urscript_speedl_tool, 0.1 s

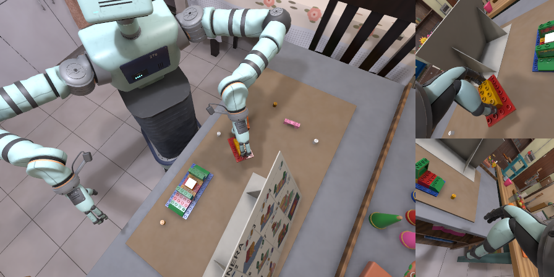R -382 669 104, 0 100 0, 51 0 -86, 76, tips 12 -5 104, 17 84 105, 4 84 105. L 69 685 308, 0 100 -1, -38 1 93, 57, tips 7 -8 104, 18 -77 107, 4 -78 105. Base. Camera 819, -5 90 44, 100 6 0

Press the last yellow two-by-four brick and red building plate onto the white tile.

speedl(in_tool([0.000, 0.000, 0.000, 0.00, 0.00, 0.00]), a=5) # right
rq_move(13) # right
set_thumb([0.000, 0.000, 0.000]) # right
set_index([0.000, 0.000, 0.000]) # right
set_middle([0.000, 0.000, 0.000]) # right
speedl(in_tool([0.185, -0.045, -0.013, -0.01, 0.01, 0.74]), a=5) # left
rq_move(122) # left
set_thumb([0.000, 0.000, 0.000]) # left
set_index([0.000, 0.000, 0.000]) # left
set_middle([0.000, 0.000, 0.000]) # left
set_base([0.000, 0.000, 0.00])
